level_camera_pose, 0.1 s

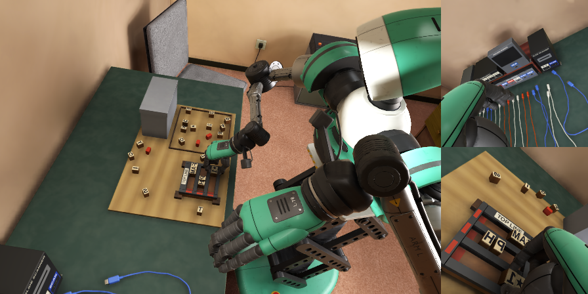R 83 852 656, 0 100 0, -99 0 14, 8, tips 15 31 124, 16 62 125, 7 45 63, -10 42 56, -22 41 51. L 106 453 221, 0 100 0, 98 0 19, 96, tips 15 12 123, 21 -106 124, 4 -106 125, -13 -107 122, -28 -104 102. Base. Camera 902, 9 74 67, 99 -12 0
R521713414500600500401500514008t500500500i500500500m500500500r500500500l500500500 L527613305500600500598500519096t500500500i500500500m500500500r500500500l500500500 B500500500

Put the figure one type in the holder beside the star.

R521713414500600500401500514007t500499500i500501500
